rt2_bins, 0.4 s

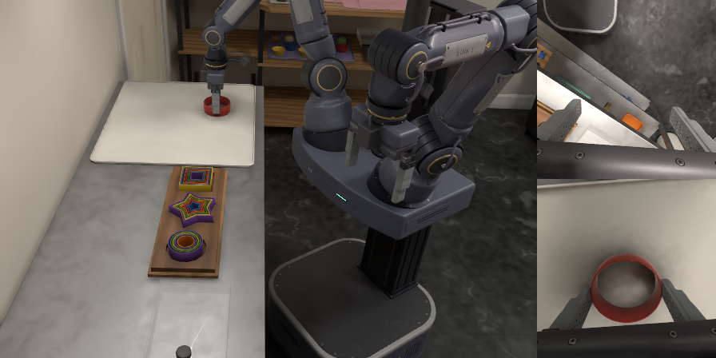R 260 -459 32, 0 0 -100, 52 85 0, 83. L 372 327 291, 0 0 -100, 0 100 0, 110. Base. Camera 953 841 833, -46 -66 -60, -84 54 4

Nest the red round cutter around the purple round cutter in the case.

0 129 130 154 128 128 128 78 128 128 128 128 128 128 0 128 128 128
